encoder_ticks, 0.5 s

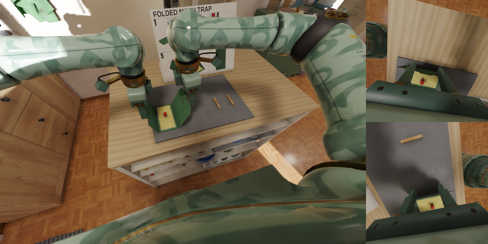R joints 103 34 -92 106 131 -115 22, 464 -142 107, -3 -8 -100, -100 3 3, 55. L joints 107 15 -100 93 131 -104 19, 470 37 90, -3 8 -100, 100 -2 -3, 54. Torso joints 284. Base. Camera 155 -20 445, 52 -16 -84, -29 -96 0
3216,2434,1006,3259,3538,735,2302,55,3269,2213,906,3110,3533,862,2267,54,284,0,0,2048

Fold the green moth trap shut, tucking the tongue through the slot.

3154,2441,1076,3281,3458,833,2266,55,3224,2246,963,3150,3450,950,2243,54,284,0,0,2048
